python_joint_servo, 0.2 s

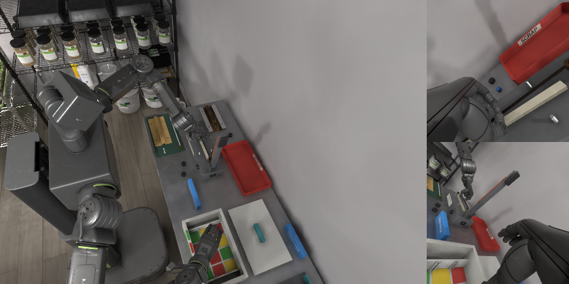R joints 119 119 -122 125 124 -47 -56, 365 -340 1041, 31 33 -89, 61 65 45, 81, tips 13 -11 103, 18 89 104, 3 89 105, -11 90 102, -24 88 86. L joints 94 43 -116 115 43 -66 96, 520 150 937, 0 -1 -100, -99 -11 0, 0, tips 15 -33 90, 16 -46 91, 5 -37 56, -8 -35 50, -18 -34 45. Torso joints 762. Base. Camera 232 -575 1978, 26 54 -80, 93 -35 7
right.servo_j([2.082, 2.071, -2.127, 2.184, 2.165, -0.812, -0.984])
right.gripper.move(0.081)
right.move_thumb(0.013, -0.011, 0.103)
right.move_index(0.018, 0.089, 0.104)
right.move_middle(0.003, 0.089, 0.105)
right.move_ring(-0.011, 0.090, 0.102)
right.move_little(-0.024, 0.088, 0.086)
left.servo_j([1.649, 0.754, -2.026, 2.008, 0.743, -1.144, 1.668])
left.gripper.move(0.000)
left.move_thumb(0.015, -0.033, 0.090)
left.move_index(0.016, -0.046, 0.091)
left.move_middle(0.005, -0.037, 0.056)
left.move_ring(-0.008, -0.035, 0.050)
left.move_little(-0.018, -0.034, 0.045)
torso.move(0.762)
base.move(0.000, 0.000, 0.000)

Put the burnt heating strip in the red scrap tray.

right.move_thumb(0.013, -0.010, 0.104)
right.move_little(-0.023, 0.088, 0.086)
left.servo_j([1.658, 0.756, -2.023, 2.014, 0.752, -1.149, 1.664])
left.move_thumb(0.015, -0.036, 0.088)
left.move_index(0.016, -0.043, 0.090)
